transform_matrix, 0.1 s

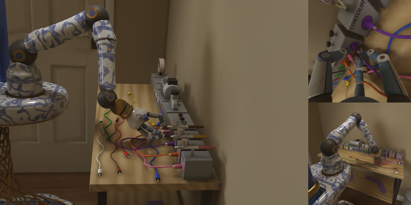R 608 -210 42, 82 2 -57, -57 1 -82, 24, tips 0 -32 146, 12 7 147, -12 7 146. Base. Camera 405 -1501 660, 13 93 -35, 99 -11 6
matrix: 0.010 -0.573 0.819 0.608 -1.000 0.013 0.021 -0.210 -0.023 -0.819 -0.573 0.042; gripper: 0.024; thumb: 0.000 -0.032 0.146; index: 0.012 0.007 0.147; middle: -0.012 0.007 0.146
base: 0.000 0.000 0.000

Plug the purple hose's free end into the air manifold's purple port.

matrix: 0.008 -0.642 0.767 0.606 -1.000 0.005 0.015 -0.210 -0.014 -0.767 -0.642 0.044; middle: -0.013 0.007 0.146
